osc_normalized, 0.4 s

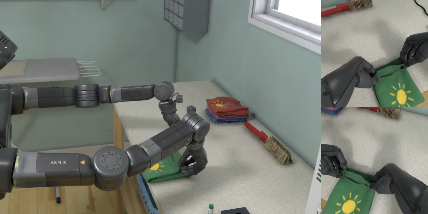R 661 -56 907, -45 42 -79, 87 1 -49, 0, tips 16 41 126, 23 54 127, 4 49 126, -13 47 122, -28 49 109. L 654 56 906, -44 -43 -79, -87 0 49, 0, tips 15 -39 125, 22 -53 126, 4 -52 126, -13 -47 122, -28 -49 109. Base. Camera 239 -1147 1638, 27 88 -40, 96 -28 3

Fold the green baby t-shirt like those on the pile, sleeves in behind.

[0.018, 0.004, -0.025, -0.005, 0.013, 0.001, 1.00, 0.000, 0.000, 0.000, 0.000, 0.000, 0.000, 0.000, 0.000, 0.000, 0.000, 0.000, 0.000, 0.000, 0.000, 0.000, 0.020, 0.002, -0.024, -0.001, 0.015, 0.000, 1.00, 0.000, 0.000, 0.000, 0.000, 0.000, 0.000, 0.000, 0.000, 0.000, 0.000, 0.000, 0.000, 0.000, 0.000, 0.000, 0.000, 0.000, 0.000]
